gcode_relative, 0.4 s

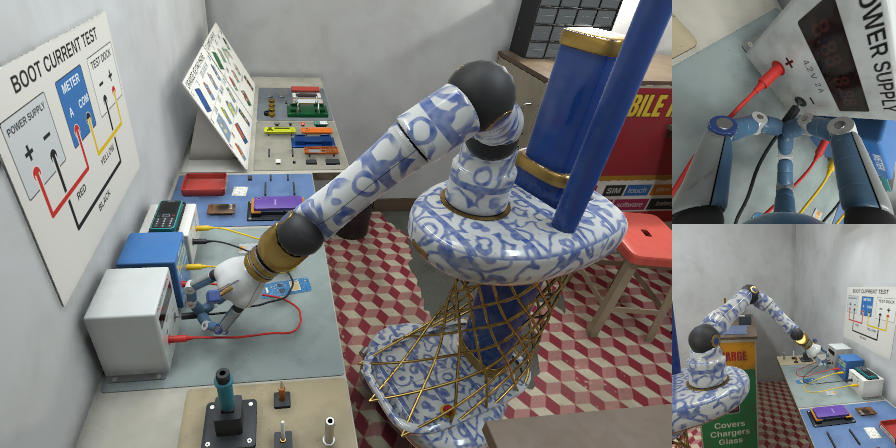R 705 59 48, 66 -26 -71, 0 -94 34, 1, tips 0 -9 133, 5 3 131, -8 7 134. Base. Camera 742 639 622, -37 -74 -56, -91 42 5

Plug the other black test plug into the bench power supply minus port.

G91 G1 X5.3 Y-1.3 Z0.2 A0.0 B0.0 C0.0 S0.0
M100 (thumb) 0.0 0.6 -0.9
M100 (index) -2.1 -1.4 -2.3
M100 (middle) 2.4 -1.0 -2.8
